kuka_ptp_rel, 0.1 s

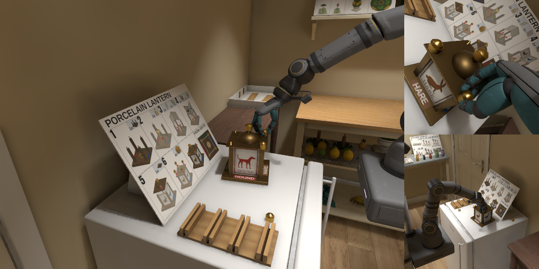R joints 25 6 23 120 37 27 -60, 479 44 131, 0 0 -100, 88 47 0, 11, tips 11 26 104, 22 49 105, 3 51 105. Torso joints 542. Base. Camera 344 825 459, 39 -83 -40, -91 -41 -3

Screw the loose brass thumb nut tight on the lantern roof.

PTP_REL {A1 -1.66, A2 -0.39, A3 -0.76, A4 0.30, A5 -5.53, A6 -1.05, A7 8.46}
GRIP(0.0)
SET_thumb({thumb_x 0.0, thumb_y -2.8, thumb_z 2.0})
SET_index({index_x 0.3, index_y 2.3, index_z 1.4})
SET_middle({middle_x -0.5, middle_y 1.8, middle_z 0.8})
